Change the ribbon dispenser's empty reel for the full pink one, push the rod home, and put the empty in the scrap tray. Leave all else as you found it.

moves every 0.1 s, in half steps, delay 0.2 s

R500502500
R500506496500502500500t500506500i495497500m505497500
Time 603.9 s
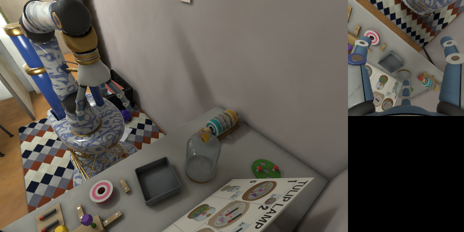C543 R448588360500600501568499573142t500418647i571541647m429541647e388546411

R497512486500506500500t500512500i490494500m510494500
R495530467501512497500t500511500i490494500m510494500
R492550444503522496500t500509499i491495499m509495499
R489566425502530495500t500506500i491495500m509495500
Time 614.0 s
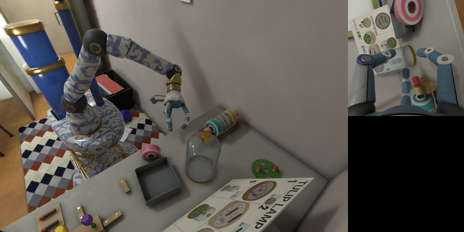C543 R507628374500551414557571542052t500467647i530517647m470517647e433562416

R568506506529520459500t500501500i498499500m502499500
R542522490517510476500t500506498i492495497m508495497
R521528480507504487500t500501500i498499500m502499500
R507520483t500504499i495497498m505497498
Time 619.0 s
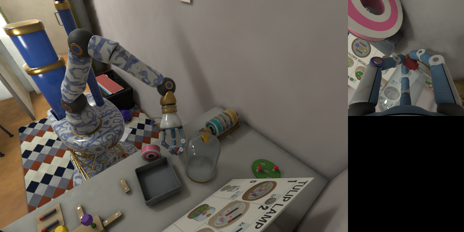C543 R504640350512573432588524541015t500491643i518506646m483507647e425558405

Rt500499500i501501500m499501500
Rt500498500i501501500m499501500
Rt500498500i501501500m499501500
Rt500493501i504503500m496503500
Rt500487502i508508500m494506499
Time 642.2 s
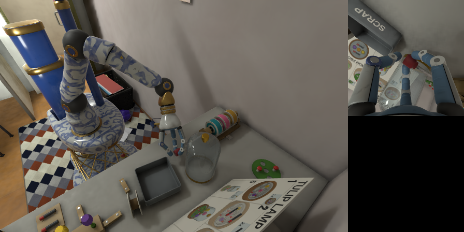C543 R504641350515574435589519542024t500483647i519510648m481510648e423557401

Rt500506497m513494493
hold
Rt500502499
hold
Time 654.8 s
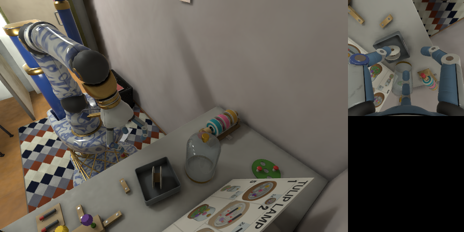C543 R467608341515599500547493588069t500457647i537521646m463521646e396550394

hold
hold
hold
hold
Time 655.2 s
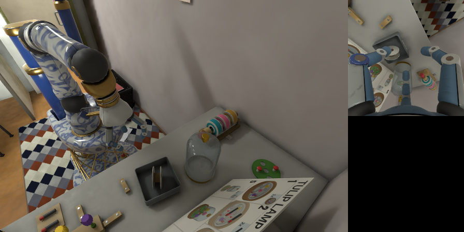C543 R467607341515599501547492588069t500457647i537521646m463521646e396550394

hold
hold
hold
hold
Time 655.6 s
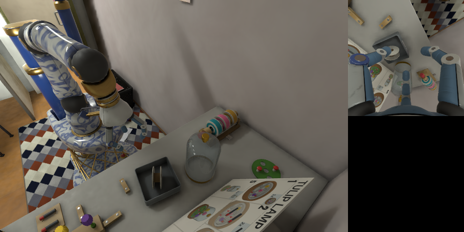C543 R467608341515599501547492588069t500457647i537521646m463521646e396550394

hold
hold
hold
hold
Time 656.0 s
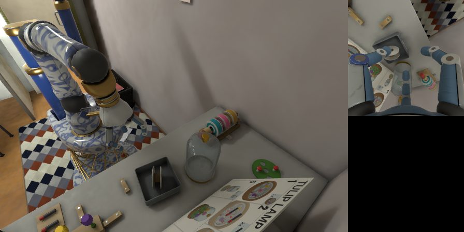C543 R467608341515599501547492588069t500457647i537521646m463521646e396550394

done
